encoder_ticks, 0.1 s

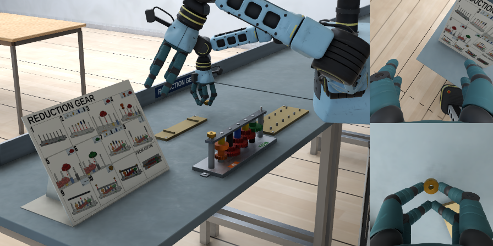R joints 90 63 -107 65 97 -74 -134, 514 -489 48, 0 0 -100, -71 71 0, 18, tips 19 -17 130, 19 17 130, -19 6 127, -19 -5 126. L joints -7 111 33 90 -76 87 -71, 488 464 402, 47 6 -88, 13 -99 0, 112, tips 19 66 131, 19 -66 131, -19 -66 131, -19 66 131. Torso joints 708. Base. Camera 238 1658 733, 15 -93 -34, -99 -16 0
3071,2766,831,2791,3156,1201,525,18,19,-17,130,19,17,130,-19,6,127,-19,-5,126,1966,3315,2424,3074,1181,3036,1237,112,19,66,131,19,-66,131,-19,-66,131,-19,66,131,708,0,0,2048

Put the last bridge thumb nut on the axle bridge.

3072,2769,831,2795,3155,1201,526,4,19,-3,125,19,-5,120,-19,-4,121,-19,5,121,1969,3313,2424,3076,1180,3038,1238,112,19,66,131,19,-66,131,-19,-66,131,-19,66,131,708,-2,0,2043
